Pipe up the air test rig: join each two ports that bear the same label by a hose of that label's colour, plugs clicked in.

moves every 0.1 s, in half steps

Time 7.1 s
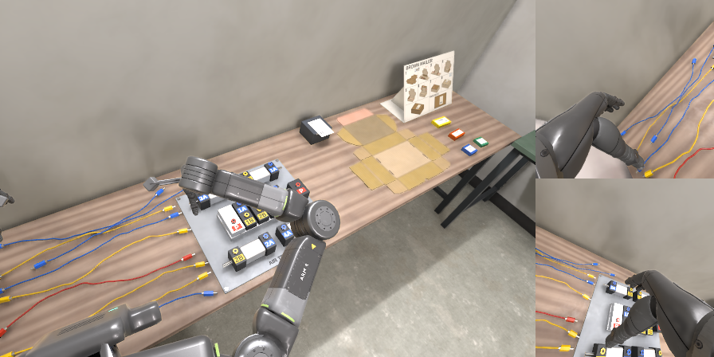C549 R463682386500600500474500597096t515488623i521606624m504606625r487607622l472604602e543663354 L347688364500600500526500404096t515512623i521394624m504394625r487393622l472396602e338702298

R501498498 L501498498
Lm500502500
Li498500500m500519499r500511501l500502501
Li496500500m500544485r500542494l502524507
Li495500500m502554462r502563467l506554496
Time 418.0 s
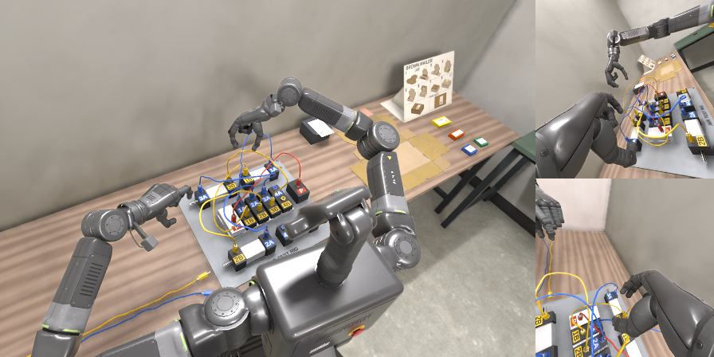C549 R499678434492595471403500525045t515516624i523576625m507577625r491541566l479539560e598655423 L457685373532589532452544424039t515490615i515416617m506456574r490460566l478461559e420673267

L463582455484476509500e539480431
L455578453482474511500e539480435
L451576451479474512500e537474447
L449574453482474511500
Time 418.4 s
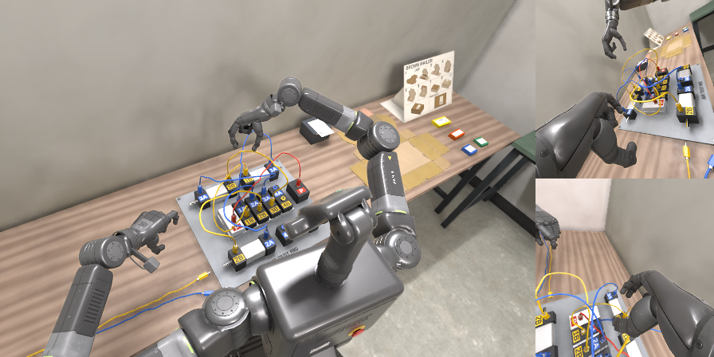C549 R499678434492595471403500525045t515516624i523576625m507577625r491541566l479539560e598655423 L448703363520595525465531411039t515490615i515416617m506456574r490460566l478461559e428668253

L446576454482474511500
L449574453480476510500
L453574448479474512500
L468574445481474512500
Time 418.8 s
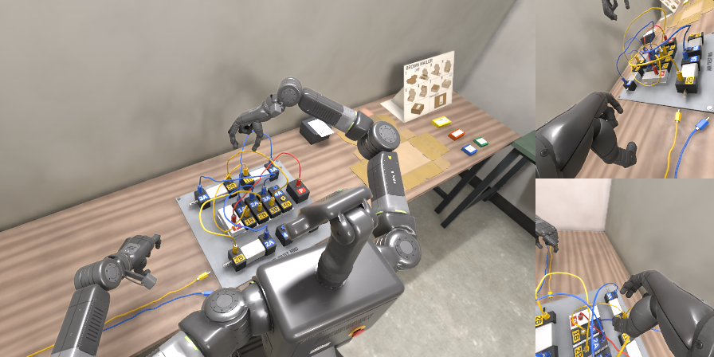C549 R499678434492595471403500525045t515516624i523576625m507577625r491541566l479539560e598655423 L436719351510599514481515403039t515490615i515416617m506456574r490460566l478461559e435662247

L487574440482474511500
L501570441482476511500
L510562448484478509500
L507548462487482506500
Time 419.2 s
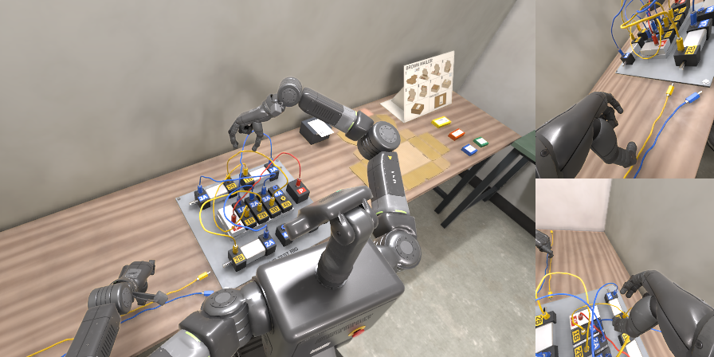C549 R499678434492595471403500525045t515516624i523576625m507577625r491541566l479539560e598655422 L435735339502600502498502400039t515490615i515416617m506456574r490460566l478461559e440651246

L498532476492488506500
L493516489
hold
R502498501
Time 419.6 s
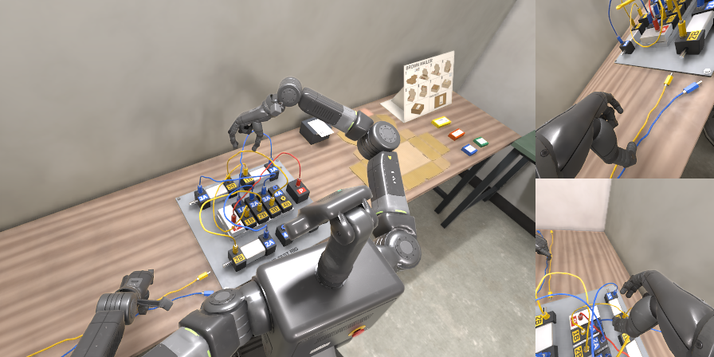C549 R499678434492595471403500525045t515516624i523576625m507577625r491541566l479539560e598655422 L434739335500600498504498400039t515490615i515416617m506456574r490460566l478461559e439648247

hold
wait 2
R501500503
L501498503
hold
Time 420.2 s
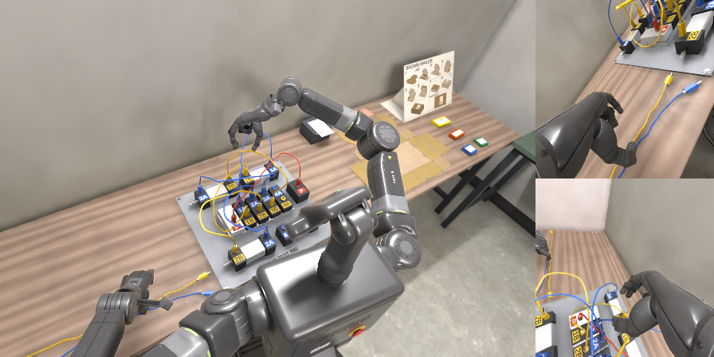C549 R499678434492595471403500525045t515516624i523576625m507577625r491541566l479539560e598655423 L434739336500600498503498400039t515490615i515416617m506456574r490460566l478461559e439648247

hold
hold
L502506501t501495492i501506492
L502514501t501489491i501511491
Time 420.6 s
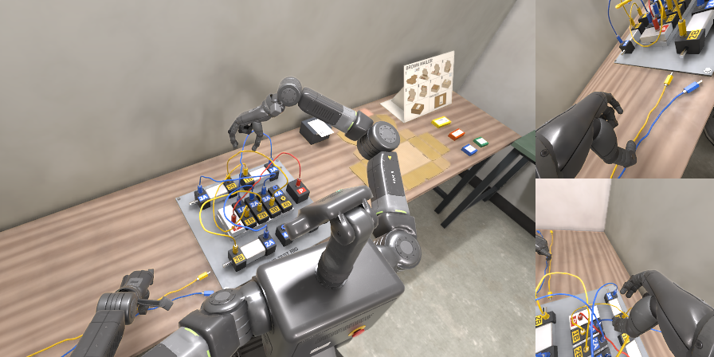C549 R499678434492595471403500525045t515516624i523576625m507577625r491541566l479539560e598655423 L434740336500600498504498400033t516487611i516420612m506456574r490460566l478461559e439649248

L504524501498498499500t501489493i501511493
L502534501t501490498i501509498
L489544502500498500500t501490500i501510500
L480550504t501492500i501505500
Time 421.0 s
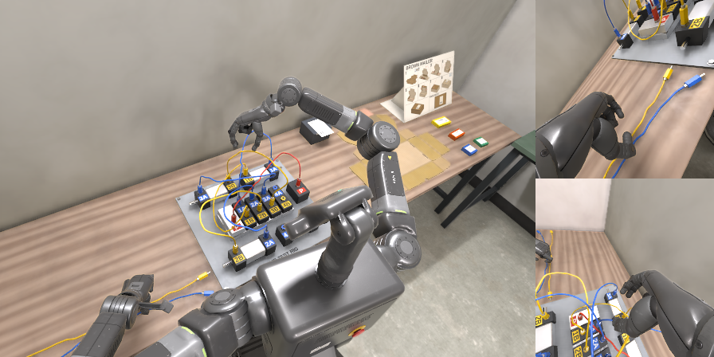C549 R499678434492595471403500525045t515516624i523576625m507577625r491541566l479539560e598655423 L432749336500600498505498400013t517473607i517433608m506456574r490460566l478461559e435653250

L489552500500498500500i501505500
L507550498t500501500i500501500
L518544498t500504499i501504499m500500499r500500499
L520538498t500502500i500502500m499500500r499500500
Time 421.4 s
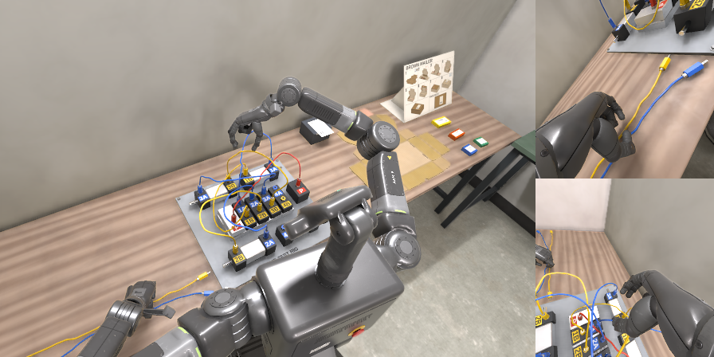C549 R499678434492595471403500525045t515516624i523576625m507577625r491541566l479539560e598655423 L433759336501600498505498400011t517473606i518437608m506456574r490460566l478461559e431661251

L513532498500498500500t500499500i500501500
L506526500t500496499i500503499m500500499r500500499l501499499
L502520501t500498500i499500500m501500500r501500500l501500500
L502516501t500499499i500501499
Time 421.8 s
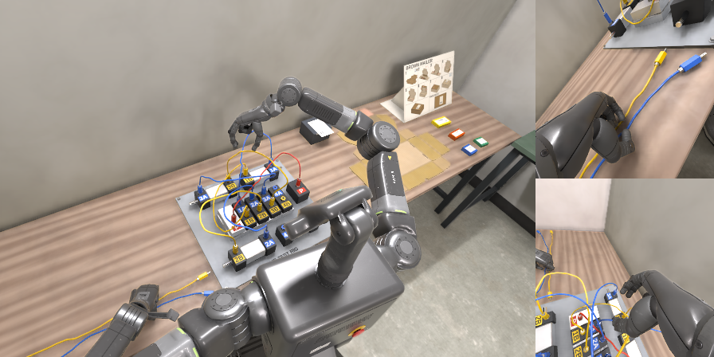C549 R499678434492595471403500525045t515516624i523576625m507577625r491541566l479539560e598655423 L434765336501600498506498400008t517470606i518438608m507457573r490460566l479461559e429667252

L502512501t500499500i500499500m500500501r500500501l500500501
L502510501
hold
Li499498502
Li499497503
hold
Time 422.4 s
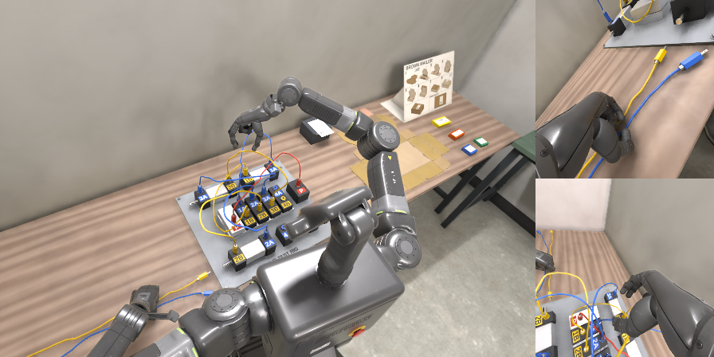C549 R499678434492595471403500525045t515516624i523576625m507577625r491541566l479539560e598655423 L434766336501600499506499400006t517469606i518439606m506457574r490460566l479461560e429668252

L503502497i499496503
L503496499i499496503
L503490499i499496503
L502494494i499497503
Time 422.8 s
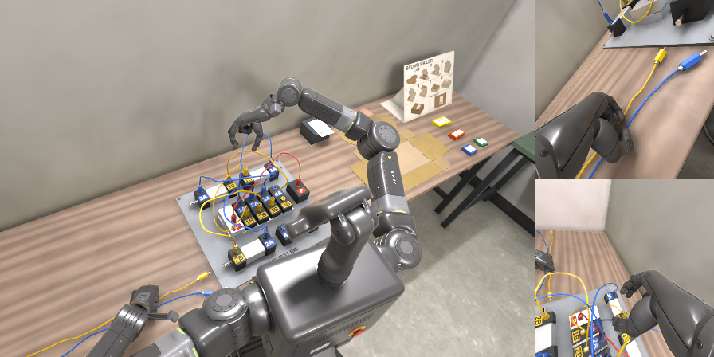C549 R499678434492595471403500525045t515516624i523576625m507577625r491541566l479539560e598655423 L435765335501600498506498400008t517469606i517436609m506457574r490460566l479461560e429667252

L501500490i500499501
R504498501 L502506488i500502499
L502510488
L500508487i501504498
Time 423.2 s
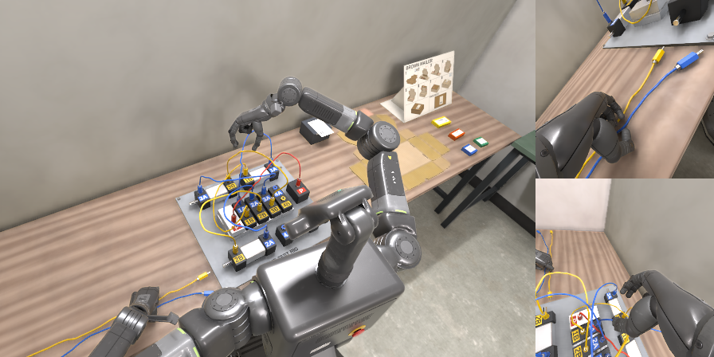C549 R499678434492595471403500525045t515516624i523576625m507577625r491541566l479539560e598655423 L435766334501600499506499400009t517469606i517434609m506457574r490460566l479461560e430667251

L501508484
Li501505499
hold
Li500505499
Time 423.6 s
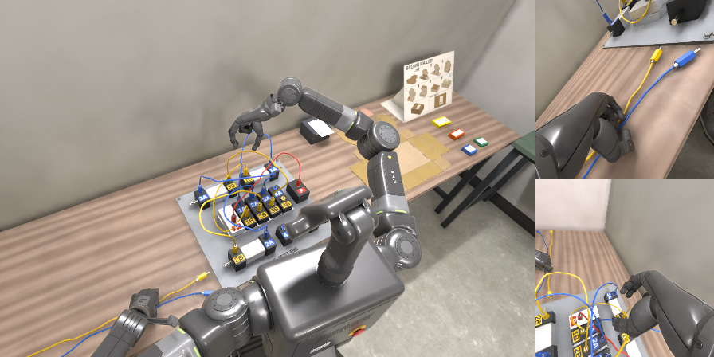C549 R499678434492595471403500526045t515516624i523576625m507577625r491541566l479539560e598655423 L435766333501600499506499400008t517469606i518435607m506457574r490460566l479461560e430666250

L500506494
L500504494i500505500
L501492496
L503480499497500501500
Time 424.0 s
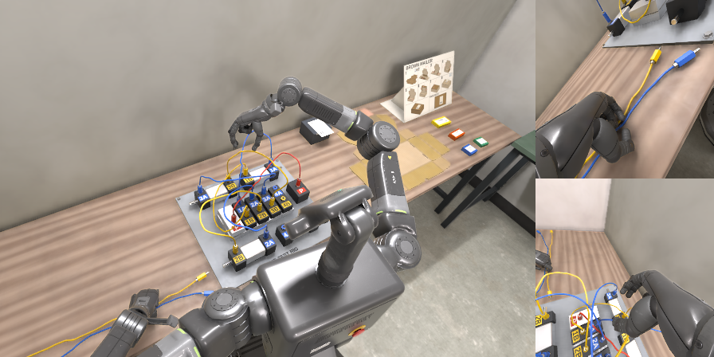C549 R499678434492595471403500525045t515516624i523576625m507577625r491541566l479539560e598655423 L435766332501600498506498400006t517469606i518439607m506457574r490460566l479461560e431666250

L512472508499506502500i500501500
L523472514499512502500i499498500
L533484520498520499500
L541494523498524499500i499498500e481502525
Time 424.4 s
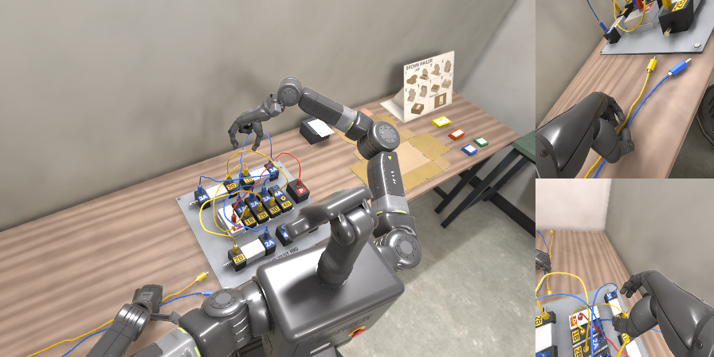C549 R499678434492595471403500525045t515516624i523576625m507577625r491541566l479539560e598655422 L439761335500600497498497400007t517469606i518438608m506457574r490460566l479461560e430662253

L543500523498526499500i500499500e480512527
L543500521500528500500i500499500
L545500522500528500500
L545500522500528500500
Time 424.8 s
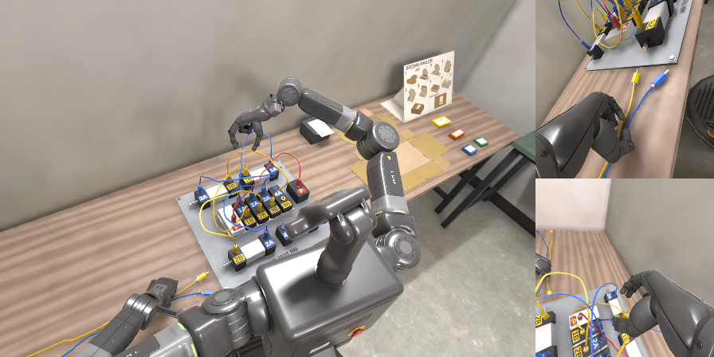C549 R499678434492595471403500525045t515516624i523576625m507577625r491541566l479539560e598655423 L447761340499600497478497402007t517469606i518437608m506457574r490460566l479461560e425665258

L543500521498526499500
L538502518498524499500
L526512511500516500500
L513520505
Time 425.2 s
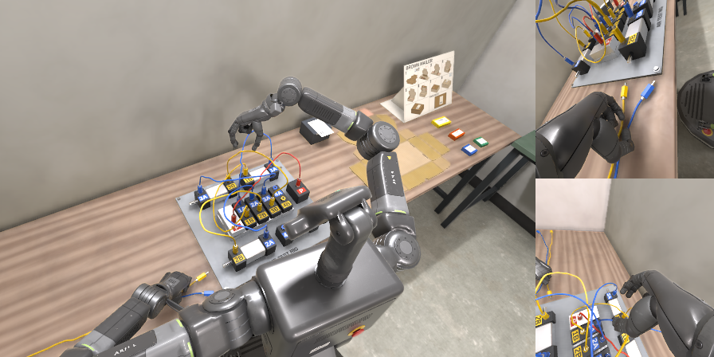C549 R499678434492595471403500525045t515516624i523576625m507577625r491541566l479539560e598655423 L455763343499600496462496407007t517469606i518437608m506457574r490460566l479461560e421669264

L503520499
L496514492
L491506484500498500500
L488500481499496502500
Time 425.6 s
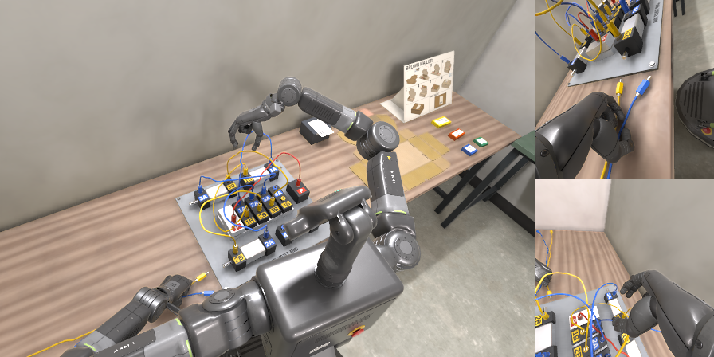C549 R499678434492595471403500525045t515516624i523576625m507577625r491541566l479539560e598655423 L454766342499600496462496407007t517469606i518437608m506457574r490460566l479461560e421670265

L484498478499494502500
L483498477500494500500
L484498480500492500500
L485498482500488500500
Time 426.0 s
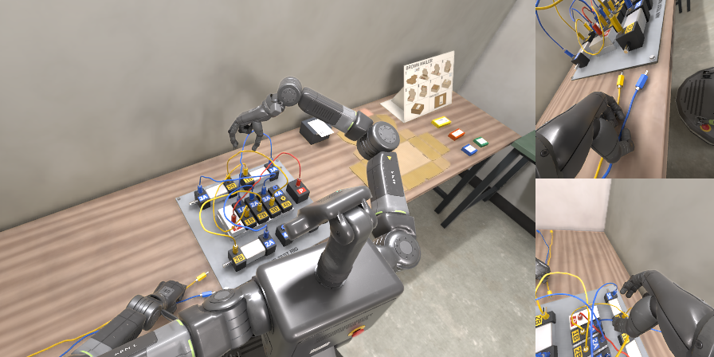C549 R499678434492595471403500525045t515516624i523576625m507577625r491541566l479539560e598655423 L450766337499600496467496406007t517469606i518437608m506457574r490460566l479461560e423666262

L486498485500488500500
L486498485500488500500
L486498485500488500500
L486498485500488500500
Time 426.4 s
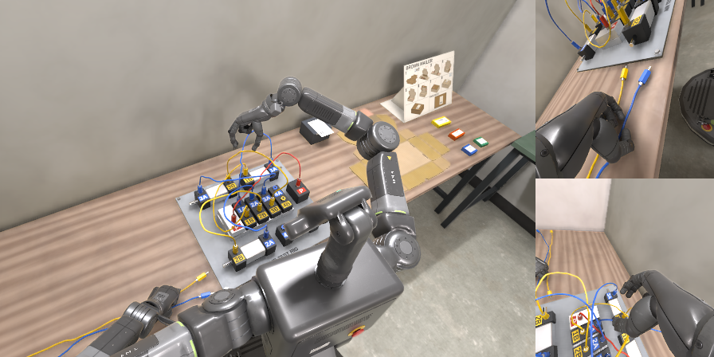C549 R499678434492595471403500525045t515516624i523576625m507577625r491541566l479539560e598655423 L447766334500600496476496403007t517469606i518437608m506457574r490460566l479461560e425663258

L486498487500488500500
L486498487500488500500
L486498487500488500500
L487500489499488502500
